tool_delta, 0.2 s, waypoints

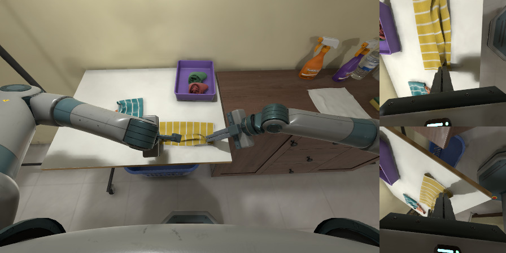R 83 590 338, -65 74 17, 24 41 -88, 2. L -129 588 337, -3 89 46, 6 47 -88, 2. Base. Head 0 56. Camera 1444, 0 83 56, 100 0 0

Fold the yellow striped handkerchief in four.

R499499499500500500514 L499500500500500500510 B500500500 E501499
